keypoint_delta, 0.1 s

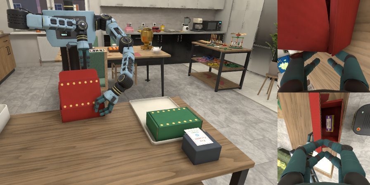R -306 290 1062, 14 91 -38, -31 41 86, 0, tips 18 -6 128, 19 5 128, -19 7 128, -19 -3 128. L -213 512 916, -66 71 -25, 66 71 24, 19, tips 19 18 131, 19 -18 131, -19 -18 131, -19 18 131. Base. Camera 1371, 1 40 92, 100 -2 0

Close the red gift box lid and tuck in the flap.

R499501499t500496502i500504502m500504502r500496502 L500500500502504500497497498i500500500m500500501r500501500 B500500500
